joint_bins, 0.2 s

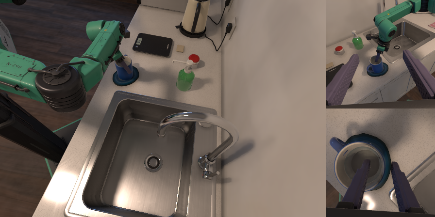R joints 83 58 -90 105 -111 72 51, 480 -174 997, 35 -1 -94, -2 -100 0, 38. L joints 39 46 5 116 -69 88 -24, 363 98 1321, 24 -89 -38, -97 -25 -2, 80. Torso joints 848. Camera 264 -718 1581, 34 39 -85, 82 -56 7

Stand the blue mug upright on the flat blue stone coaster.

129 128 128 129 128 129 128 120 128 128 128 128 128 128 128 255 128
